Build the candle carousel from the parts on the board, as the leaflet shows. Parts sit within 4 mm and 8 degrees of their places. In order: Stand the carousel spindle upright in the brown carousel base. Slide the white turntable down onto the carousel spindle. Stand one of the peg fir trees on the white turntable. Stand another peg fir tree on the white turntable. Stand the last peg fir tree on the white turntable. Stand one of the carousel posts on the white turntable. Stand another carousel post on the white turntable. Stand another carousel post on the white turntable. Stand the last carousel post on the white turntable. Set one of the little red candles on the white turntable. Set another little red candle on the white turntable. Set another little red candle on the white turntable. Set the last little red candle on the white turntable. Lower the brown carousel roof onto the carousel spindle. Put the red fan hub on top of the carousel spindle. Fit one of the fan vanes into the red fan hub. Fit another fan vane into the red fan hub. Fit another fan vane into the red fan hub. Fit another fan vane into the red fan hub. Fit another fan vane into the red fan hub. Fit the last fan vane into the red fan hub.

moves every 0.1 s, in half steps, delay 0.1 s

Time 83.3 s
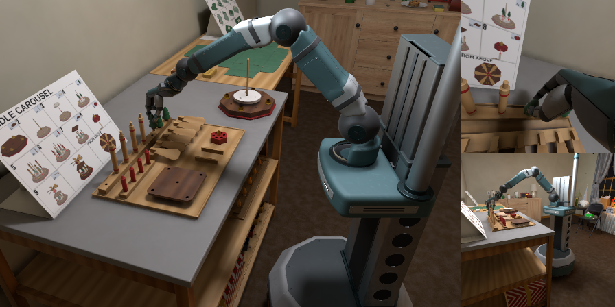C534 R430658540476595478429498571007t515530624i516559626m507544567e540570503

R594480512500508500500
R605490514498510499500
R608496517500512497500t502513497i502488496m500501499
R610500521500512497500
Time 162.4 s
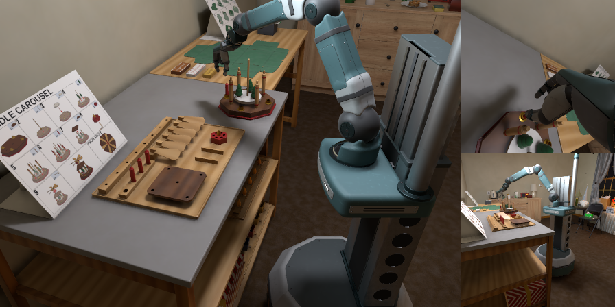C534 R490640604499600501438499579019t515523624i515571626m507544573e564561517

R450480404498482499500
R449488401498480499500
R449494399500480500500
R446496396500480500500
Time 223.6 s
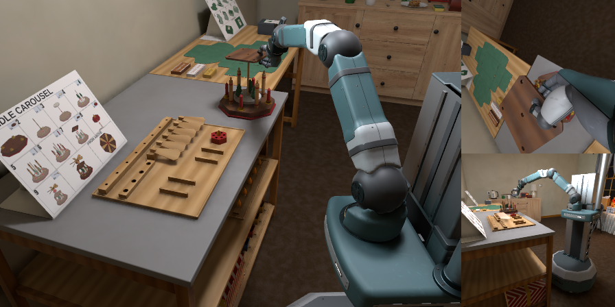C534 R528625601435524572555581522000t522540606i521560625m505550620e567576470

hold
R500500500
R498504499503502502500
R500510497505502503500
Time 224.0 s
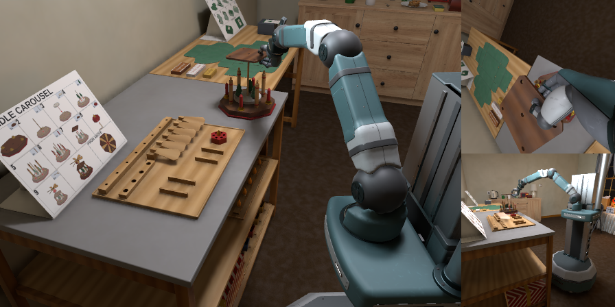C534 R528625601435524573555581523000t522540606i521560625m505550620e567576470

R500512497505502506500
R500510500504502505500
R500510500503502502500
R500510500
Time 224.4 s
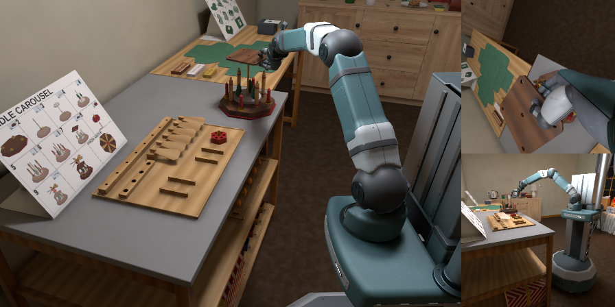C534 R528628601436519574553582524000t522540606i521560625m505550620e567575469

R498510499
R498512499
R500512500
R501512498
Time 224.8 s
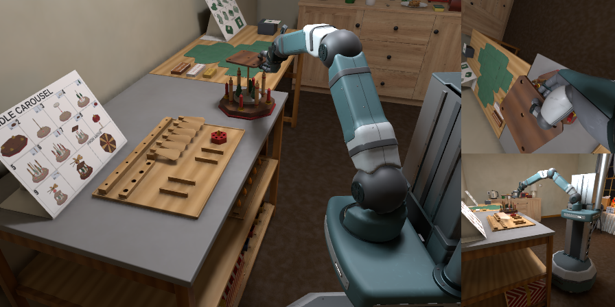C534 R528630601436518575552582525000t522540606i521560625m505550620e567576470

R501510498
R498510499500500500500
R500510500
R500508500
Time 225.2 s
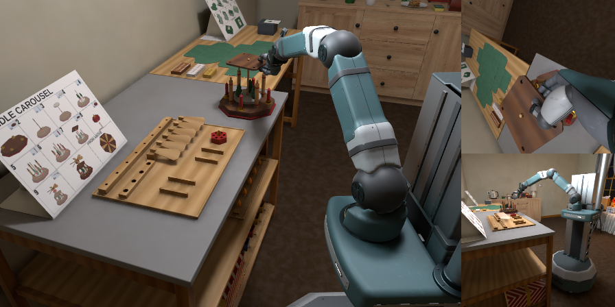C534 R528633601436519574552582525000t522540606i521560625m505550620e567576470

R500504500
hold
hold
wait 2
R504500512500502500500
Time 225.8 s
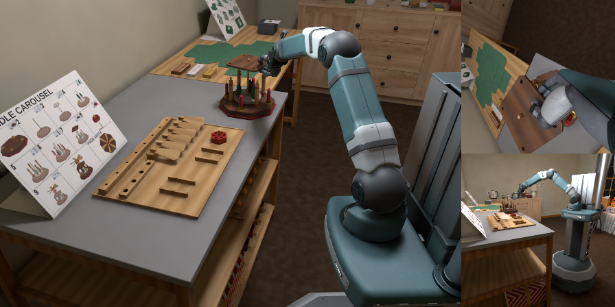C534 R529634601436519574552582525000t522540606i521560625m505550620e566576471

R507502525
R509504528499502502500
R509502526499502502500
R506500516500502500500
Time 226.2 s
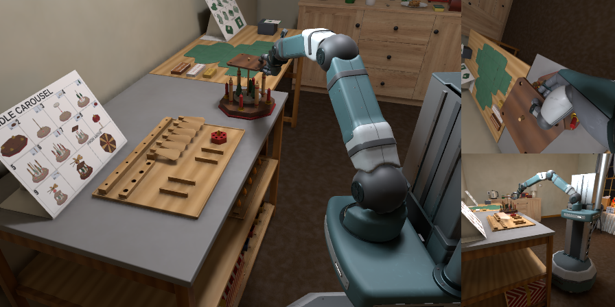C534 R530634605437519575553582524000t522540607i521560625m505550619e566580474

hold
R498506489
R495518479500498500500
R494530484
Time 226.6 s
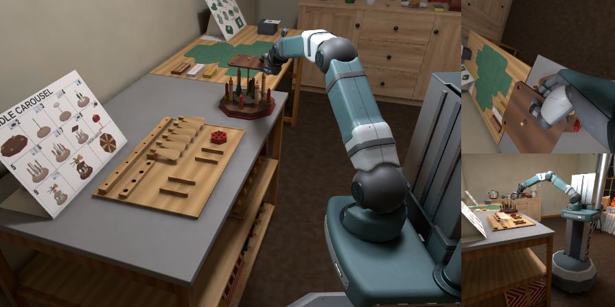C534 R530635606437519575553582523000t522540607i521560625m505549619e566581475

R497534493
R498524499
hold
hold
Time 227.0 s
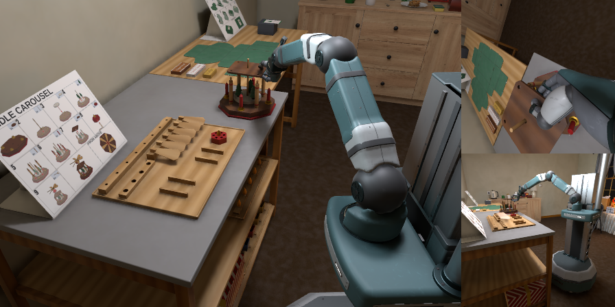C534 R530641604437519575553582523000t522539607i521560625m505549619e566581475

R500500500
hold
R499498494501498498500
R498496489503496495500
R496496488503494495500
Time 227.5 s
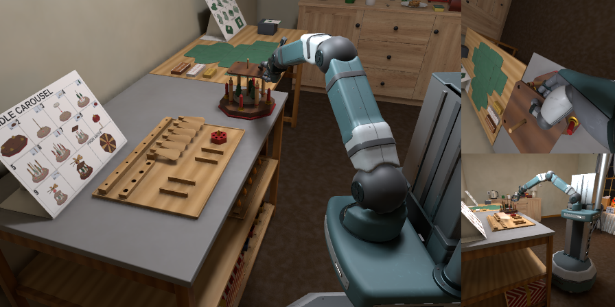C534 R530641603436520574553581524000t522539607i521560625m505549619e566581474

R495498487503494495500
R495498489502496497500
R498500496
R501502508
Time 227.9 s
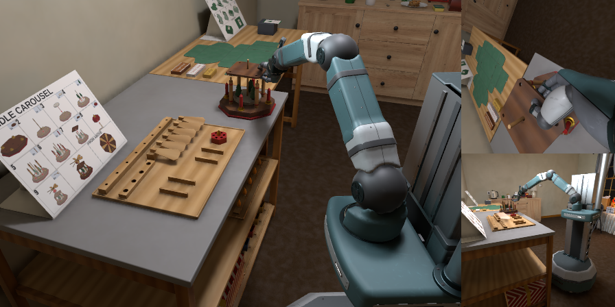C534 R529641601434520573555579528000t522539607i521560625m505549619e566579473

R505504518500502500500
R504504515
R501500506
hold
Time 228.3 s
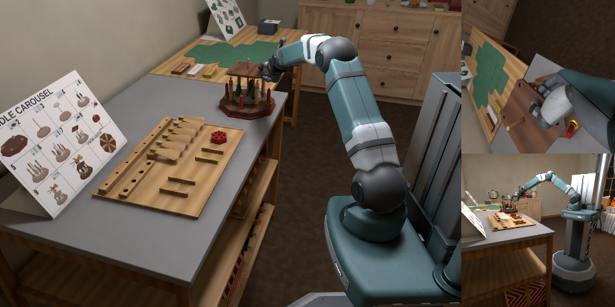C534 R530642604435520573555579527000t522539607i521560625m505549619e566581475

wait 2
R500502500501498498500
R500506497501496496500
R500510497
R500510500501498498500
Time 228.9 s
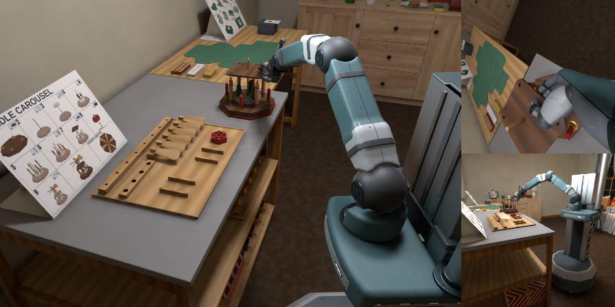C534 R530642604434521573556578528000t522539607i521560625m505549619e566581475

R500512500
R500512500
R498510499
R498510499
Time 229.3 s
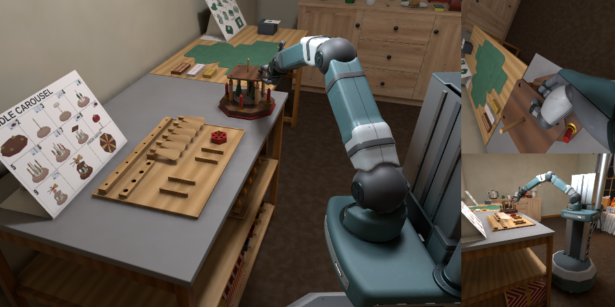C534 R530645604434521572557577529000t522539607i521560625m505549619e566582475

R498510499
R500510500
R500508500
hold
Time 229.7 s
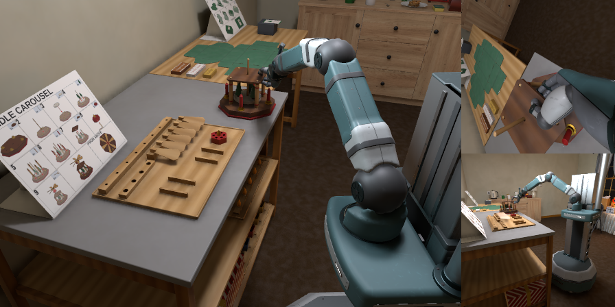C534 R530647604434521572557577529000t522539607i521560625m505549619e566583476

hold
R500500500t498501500i500501501m500492494
Rt498487510m500499500
Rt497485511i500501501
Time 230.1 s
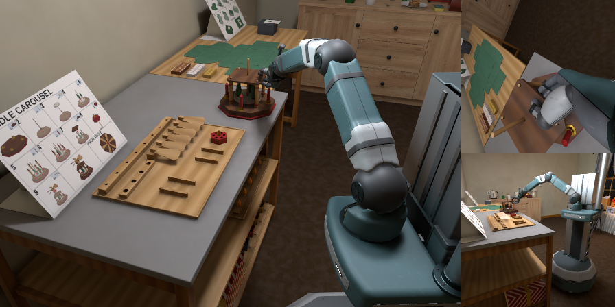C534 R530648604434521572557577529000t522539607i521561625m505549619e566583476

Rt497485511m501501500
Rt498484508
Rt499489504i500499499
Rt500495501
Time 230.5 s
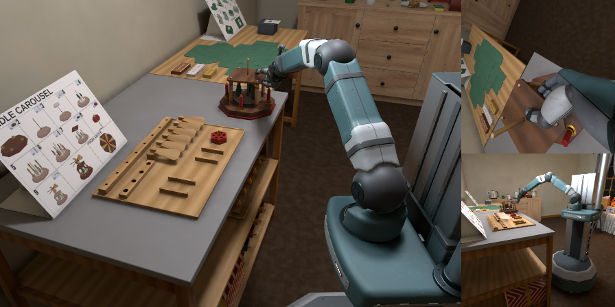C534 R530648604434521572557577529019t519521621i521562626m505549619e566583476

Rt500501499
hold
hold
R508500489
R517500480500502500500
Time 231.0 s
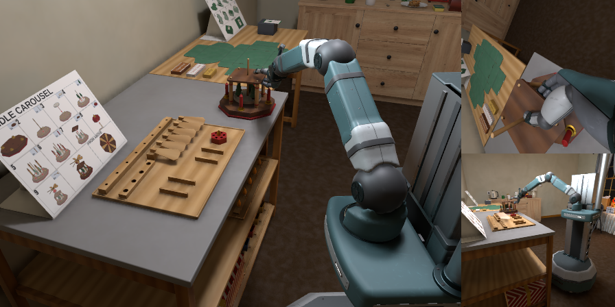C534 R530648604434521572557577529023t518518621i521561625m505550619e566583476

R525498471
R530500465500504500500
R527498468
R520498475
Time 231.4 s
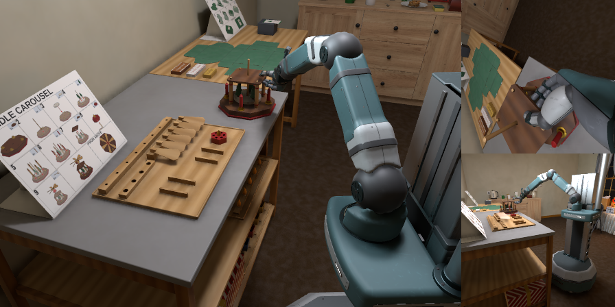C534 R535648597435521573557577528023t518518621i521561625m505550619e568578472

R511502488t500497501
R505502496t499493502
Rt499491502
Rt499492502
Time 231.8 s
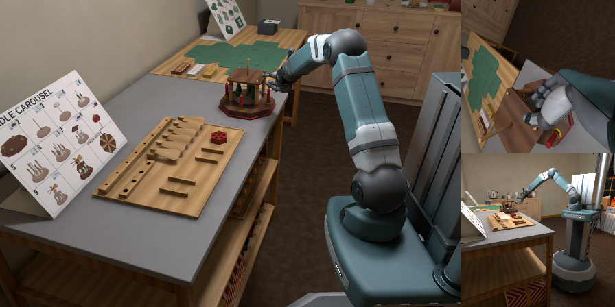C534 R538648595436521574558577528027t518513623i521561625m505549619e569575470

R498496499t499495500i498512500m500492487
R496476495t499503493i495517486m501492460
R491454489501496496500t499508484i495515482m501497459
R478442472501486488500t499508484i497507485
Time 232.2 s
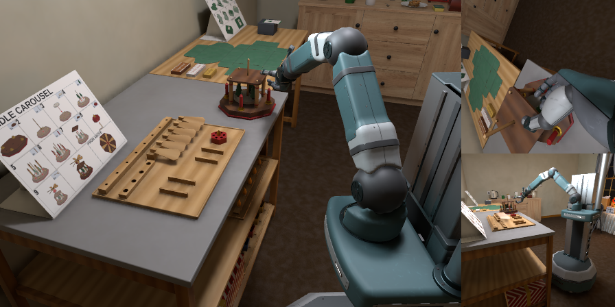C534 R537645594435522573558577528030t517510620i518572618m506539590e569574469

R463444455501478481500t500508489i500497494
R451454441503472475500t500505497i500500499
R443466431504466473500t500507498i501494498m500500498
R435478425505462469500t500503499i500496500m500499500
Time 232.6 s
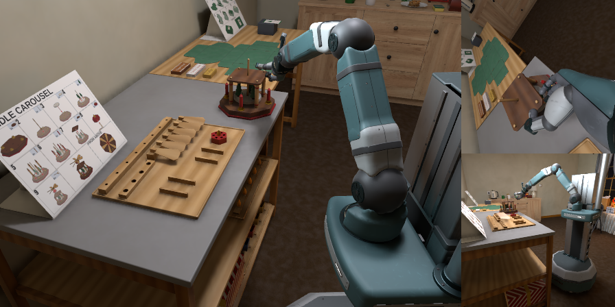C534 R529634583428531562563567540024t517520607i516574607m506544574e569567460

R431484420505460469500t500502500m500499500
R430490419505458469500i500499501m500500501
R428492418507456469500t500502500
R429494416507454469500t501505498i501493498m500500499
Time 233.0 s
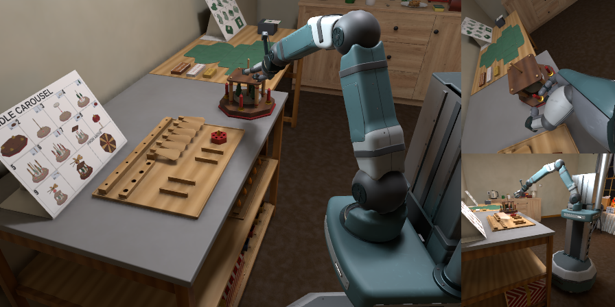C534 R516632568421545543562552559019t516523607i517570607m506543574e568560450

R430494415507454469500t501500500i500499500m500501500
R435492411508456471500t500499500i500501500m500501500
R438492408509456472500m500500501
R443494404509454472500
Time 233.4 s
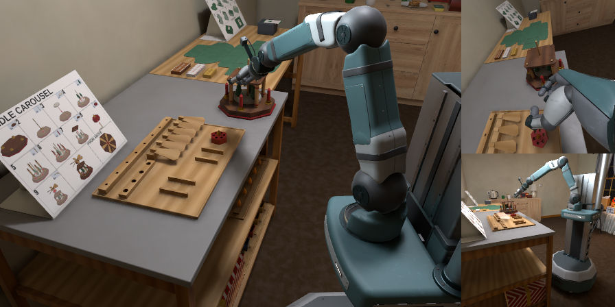C534 R502631548423561520548535581016t517525606i517568607m506544574e567556441

R447494402511454474500
R452494398510456475500
R457494394510456478500
R462494393510456478500
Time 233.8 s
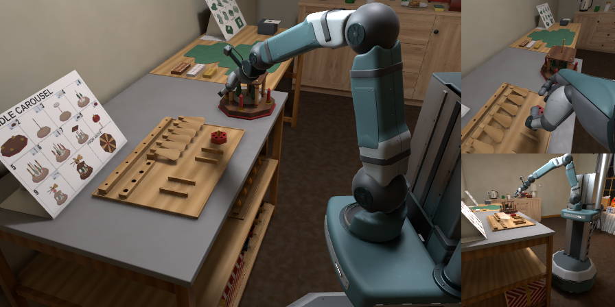C534 R491630524435576499520518596018t517524606i517569607m506543575e568552431

R466494391510456478500
R471496392511458481500
R476496391510458482500
R481496387510458482500
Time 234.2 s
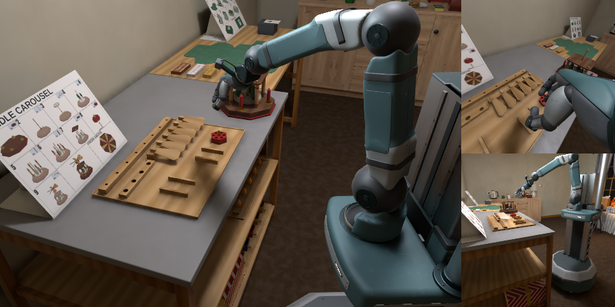C534 R486630501450586488490508599018t517524606i517569607m506543575e573550420

R484496386511456484500
R485496385512456486500
R485496385510456485500
R487496386512454486500
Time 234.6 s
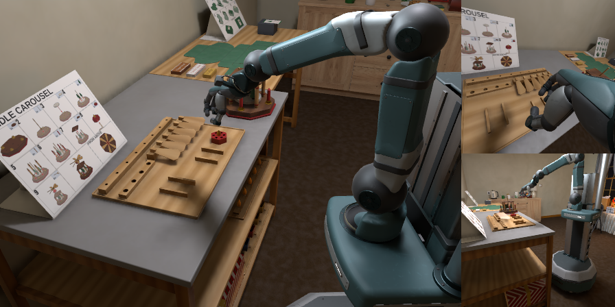C534 R485629477466592483459502591018t517524606i517569607m506543575e581548411

R488496384512452486500
R487496382514452488500
R486496383512450489500
R487496382512448489500
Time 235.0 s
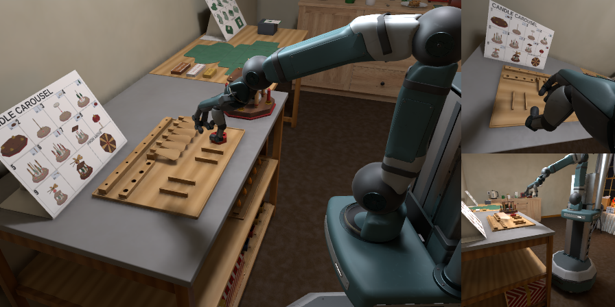C534 R484629453482597484429499571018t517524606i517569607m506543575e589549406

R489496380514448490500
R489496380515446493500
R487496379515446493500
R490500381515446493500
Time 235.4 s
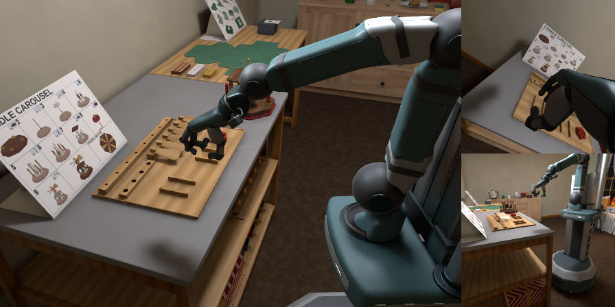C534 R483628432493599490409498542018t517524606i517569607m506543575e595549406

R492504389513450495500
R493512415509462497500
R494520442504476498500
R496516468501488498500
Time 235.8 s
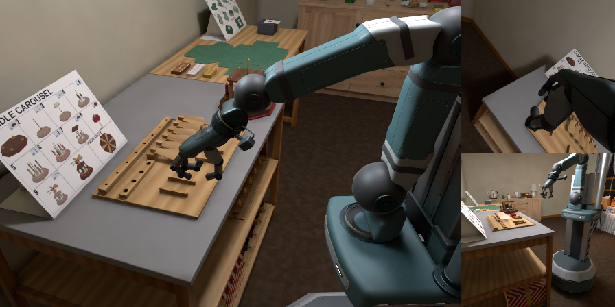C534 R482630411499600500400499505018t517524606i517569607m506543575e595549409

hold
hold
hold
R500500497 B500500499
B499500496
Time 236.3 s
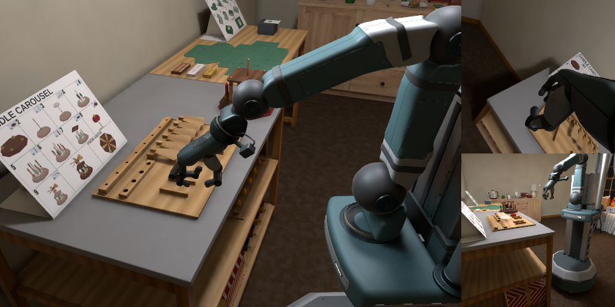C534 R481631408500600500400500502018t517524606i517569607m506543575e594549409

B498500489
B496500481
B494500474
B492500467
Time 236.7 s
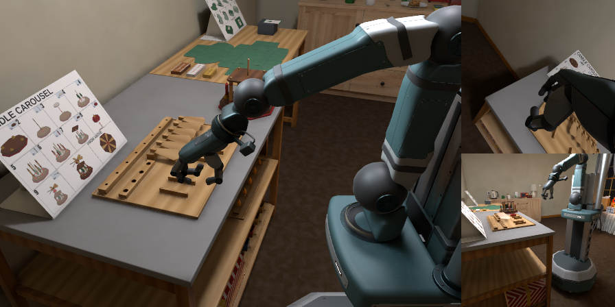C534 R482631411500600500400500505018t517524606i517569607m506543575e594549409

B490500461
B488500454
B487501448
R500500503 B486501441
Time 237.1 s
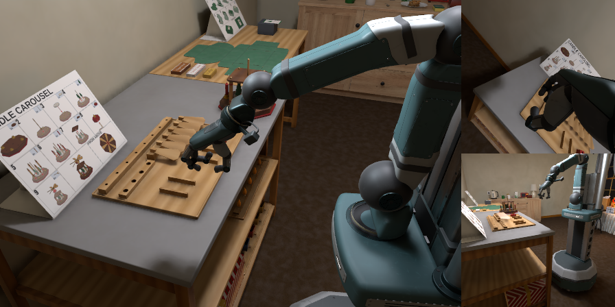C534 R487631424500600500401500516018t517524606i517569607m506543575e599549410

R500500503 B485501437
B484501433
B483501429
B482501425
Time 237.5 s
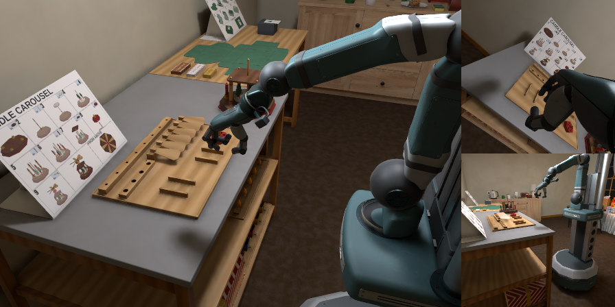C534 R499631445500600500406500535018t517524606i517569607m506543575e605549409

B481501422
B480502419
B480502417
B480502417
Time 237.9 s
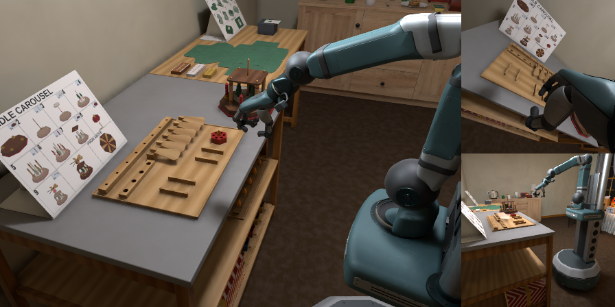C534 R518631466500600500417500556018t517524606i517569607m506543575e613549406

B480502418
B480502417
B480502419
B480502421
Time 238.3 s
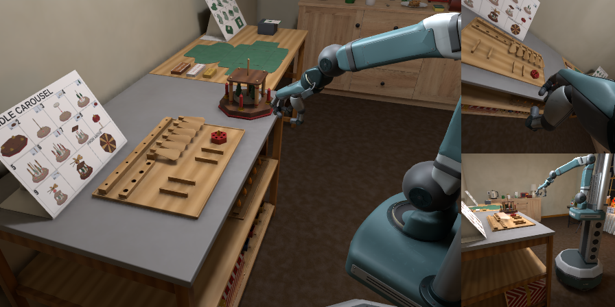C534 R543631483500600500434500575018t517524606i517569607m506543575e620549402

B481502423
B482502426
B483502430
B484501434
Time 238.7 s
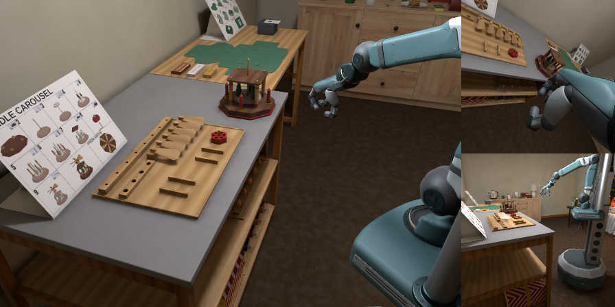C534 R571631493500600500454500589018t517524606i517569607m506543575e626549396

B485501438
B486501443
B488501449
B490501455
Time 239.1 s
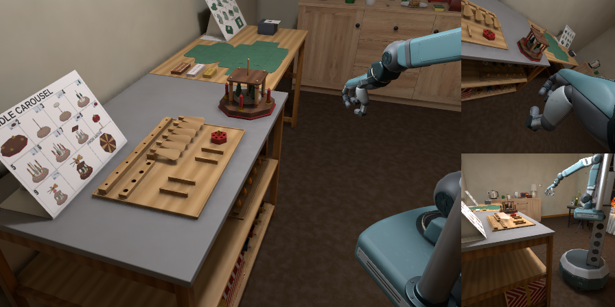C534 R594631496500600500471500596018t517524606i517569607m506543575e630549390

B491501461
R500500500 B492501468
B494501476
B496501483
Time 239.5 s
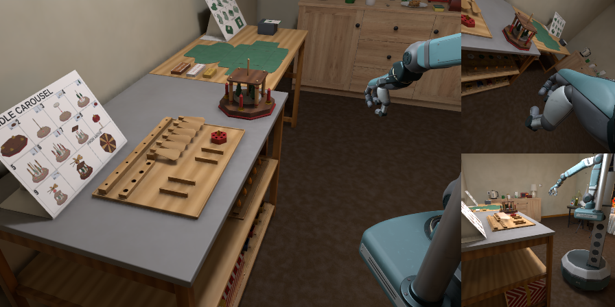C534 R608631496500600500483500599018t517524606i517569607m506543575e631549386

R499500502 B498501490
B501501496
B510501499
B522501499
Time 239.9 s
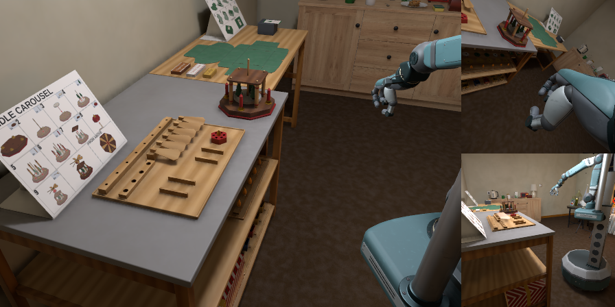C534 R612631495500600500486500599018t517524606i517569607m506543575e631549385

B534501496
B544500493
B553500494
B559500495
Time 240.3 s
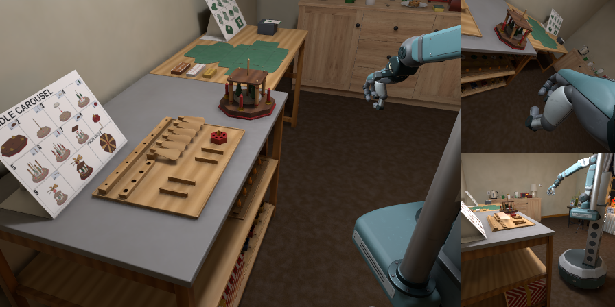C534 R609631508500600500485500599018t517524606i517569607m506543575e629549398

B563499496
R500500500 B564499496
B562499498
B558499498
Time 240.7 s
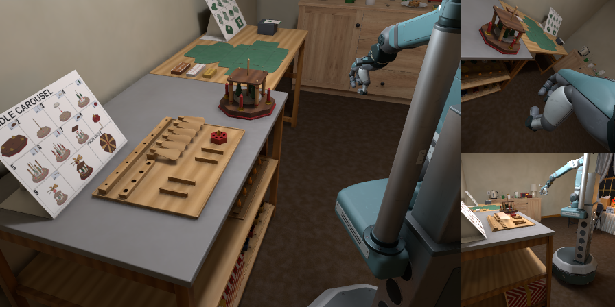C534 R604631535500600500486500599018t517524606i517569607m506543575e624549425

B551499499
B543499500
B533499500
B521499500
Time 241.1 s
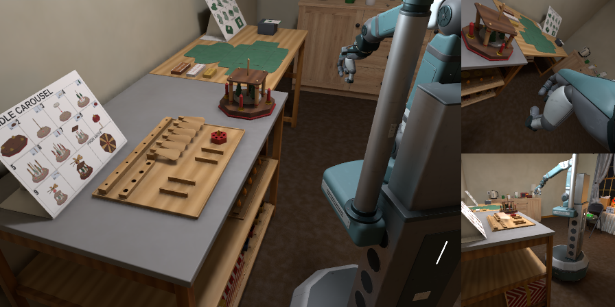C534 R600631558500600500486500599018t517524606i517569607m506543575e620549447

hold
hold
hold
hold
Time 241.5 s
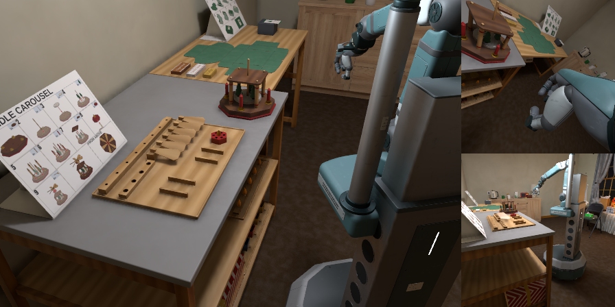C534 R600631563500600500486500599018t517524606i517569607m506543575e619549452

hold
hold
R497500522 B500500500
R494500544
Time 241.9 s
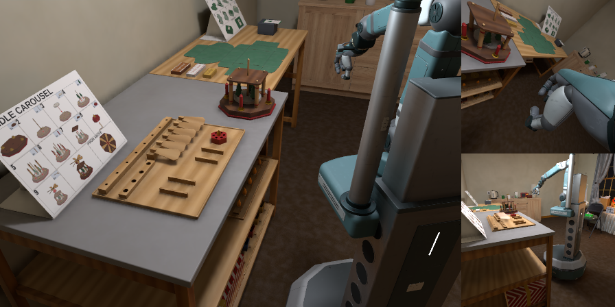C534 R599631563500600500486500599018t517524606i517569607m506543575e619549452

R489500558
R488496560
R491492555
R490490542
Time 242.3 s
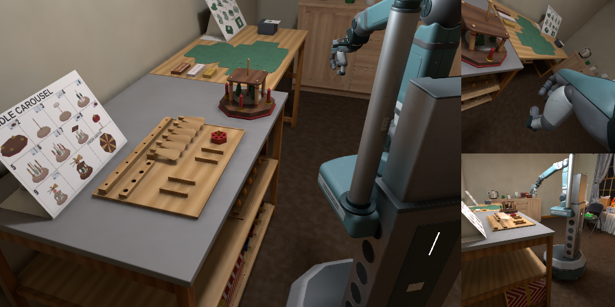C534 R597631574500600500486500599018t517524606i517569607m506543575e617548464

R479490517502496501500
R461496493502492501500
R437510475500488503500
R416520466499484504500
